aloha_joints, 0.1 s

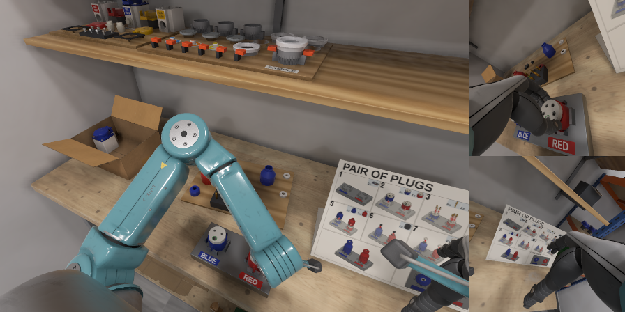R joints 118 21 -51 99 71 -113 66, 491 -75 342, 9 11 -99, 99 6 10, 96, tips 15 -12 123, 21 106 124, 4 106 125. L joints 136 23 -119 124 97 -97 156, 419 176 77, -2 2 -100, -41 -91 -1, 42, tips 15 -17 124, 22 -74 125, 3 -75 126. Torso joints 238. Base. Camera 202 -31 668, 42 64 -65, 84 -55 0
[2.378, 0.393, -2.075, 2.168, 1.695, -1.697, 2.722, 0.44, 0.015, -0.017, 0.124, 0.022, -0.074, 0.125, 0.003, -0.075, 0.126, 2.054, 0.363, -0.894, 1.719, 1.239, -1.979, 1.152, 1.00, 0.015, -0.012, 0.123, 0.021, 0.106, 0.124, 0.004, 0.106, 0.125, 0.238, 0.000, 0.000, 0.000]

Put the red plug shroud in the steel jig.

[2.377, 0.394, -2.076, 2.169, 1.694, -1.695, 2.722, 0.50, 0.016, -0.014, 0.124, 0.022, -0.078, 0.126, 0.003, -0.078, 0.126, 2.054, 0.363, -0.893, 1.719, 1.239, -1.979, 1.152, 1.00, 0.015, -0.012, 0.123, 0.021, 0.106, 0.124, 0.004, 0.106, 0.125, 0.237, 0.000, 0.000, 0.000]
